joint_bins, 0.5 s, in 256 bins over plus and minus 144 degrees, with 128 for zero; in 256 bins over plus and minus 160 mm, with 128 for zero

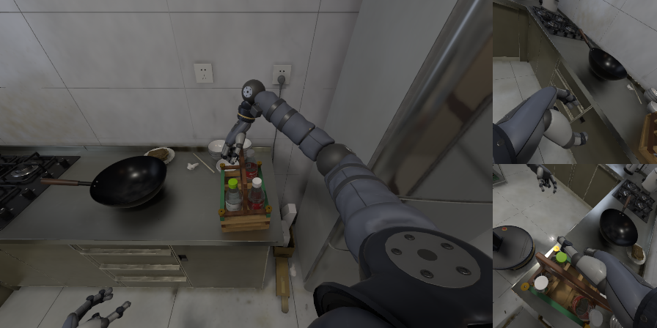R joints 65 44 -42 71 83 -106 -41, 555 -336 298, -29 -22 -93, 37 87 -32, 0, tips 89 81 73, 23 80 105, 5 84 111, -13 79 106, -32 68 91. L joints -23 21 -7 128 19 -43 78, 426 152 134, 38 -77 -51, -81 -54 21, 57, tips 15 -11 125, 24 -82 126, 6 -83 126, -10 -40 66, -22 -39 59. Torso joints 797. Base. Head -34 40. Camera 120 -48 718, 63 -43 -65, -56 -83 0

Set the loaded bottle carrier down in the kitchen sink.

128 128 128 128 128 128 128 24 142 113 118 128 128 128 128 128 128 128 128 128 128 128 128 128 128 128 128 128 128 128 151 128 128 128 128 128 128 128 128 128 128 128 128 128 128 128 128 128 128 128 128 128
